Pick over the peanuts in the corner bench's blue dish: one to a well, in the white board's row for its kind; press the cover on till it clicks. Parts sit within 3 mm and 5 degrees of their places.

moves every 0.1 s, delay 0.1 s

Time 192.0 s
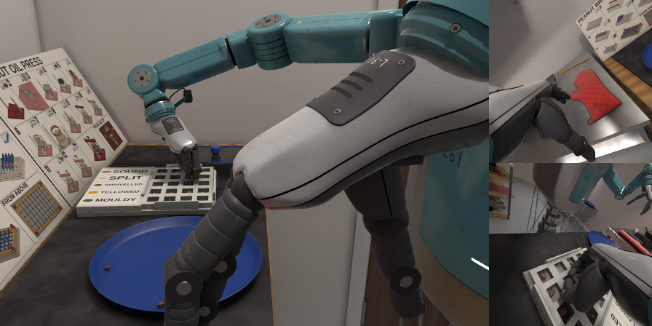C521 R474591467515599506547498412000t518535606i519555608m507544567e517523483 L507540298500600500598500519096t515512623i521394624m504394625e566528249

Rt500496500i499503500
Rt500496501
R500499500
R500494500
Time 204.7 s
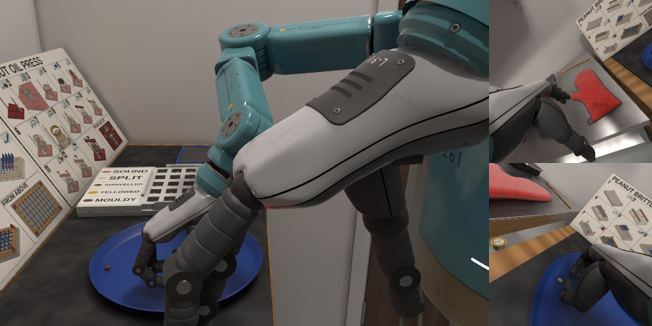C521 R478592373501599484401498485004t518533606i518561608m506543574e503525456 L507540298500600500598500519096t515512623i521394624m504394625e566528249

hold
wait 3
R501505494500497500500
R502509489500495500500
R502510491
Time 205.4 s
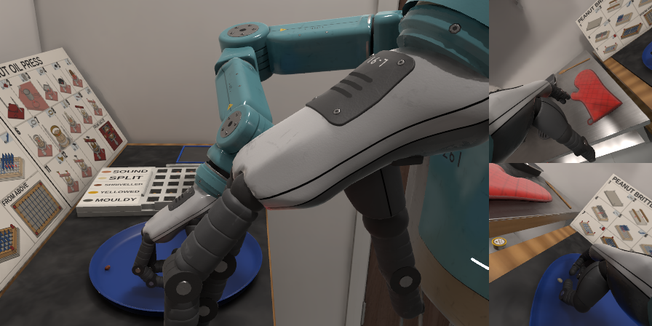C521 R478592373501599484401498484004t518533606i518561608m506543574e503526456 L507540298500600500598500519096t515512623i521394624m504394625e566528249

R501508496
R500508500
R500508500
R500505500
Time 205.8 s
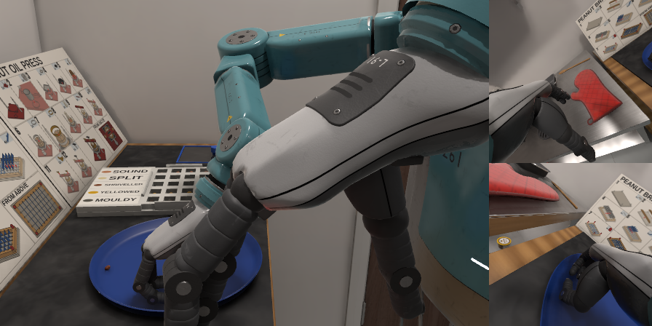C521 R478596370502599484402498481004t518533606i518561608m506543574e503528454 L507540298500600500598500519096t515512623i521394624m504394625e566528249

hold
Rt500502501i500498501
Rt500504501i501495501
hold
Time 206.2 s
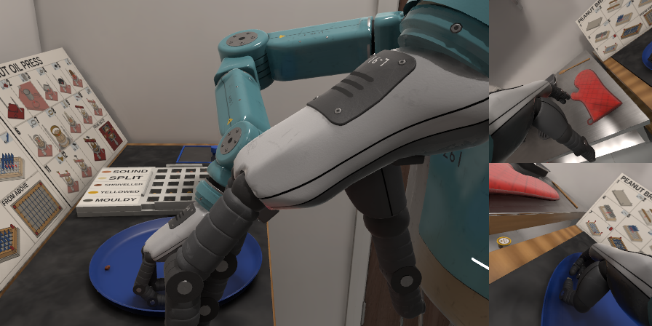C521 R478596370501599484402498481004t518534606i518561608m506543574e503529454 L507540298500600500598500519096t515512623i521394624m504394625e566528249

Ri501495500
Ri500495500
Rt500499500i500497500
Rt500499499i500498498m500500499
